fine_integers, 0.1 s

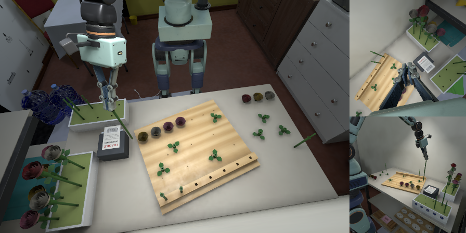R 609 -224 1143, 42 -17 -89, -36 -93 0, 4. Base. Camera 904 -18 1524, -53 -3 -85, 2 100 -5
60911,-22402,114331,29214,-5457,7004,395,0,0,0

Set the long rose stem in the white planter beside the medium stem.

57842,-26709,114731,29130,-5704,6983,7,-20,-16,-1
